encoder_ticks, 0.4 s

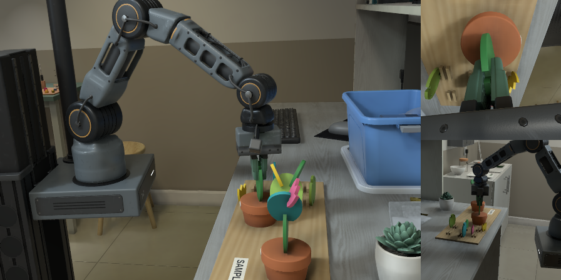R joints 26 28 97 0 55 -120, 486 -212 131, 0 0 -100, -100 -7 0, 6. Torso joints 527. Base. Camera 424 -1204 498, -4 96 -28, 100 3 -5
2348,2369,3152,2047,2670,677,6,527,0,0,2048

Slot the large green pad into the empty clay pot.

2348,2369,3152,2048,2670,677,18,527,0,0,2048
